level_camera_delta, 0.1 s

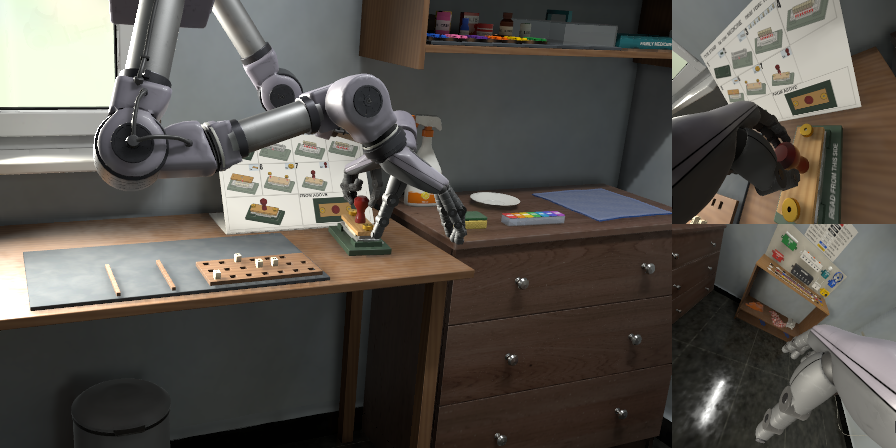R 140 341 1108, 0 100 0, 99 0 15, 96, tips 15 -12 123, 26 105 124, 5 106 125, -16 106 122, -40 102 103. L 95 498 1864, 1 100 0, 81 -1 -58, 38, tips 15 -21 124, 23 -74 125, 5 -74 125, -11 -40 66, -27 -38 59. Base. Camera 1413, 2 29 96, 100 -6 0

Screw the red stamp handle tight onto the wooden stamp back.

R500500500500500500500t500500500 L499498501500444501501t500500500i500501500r500500500l500500499 B500500500
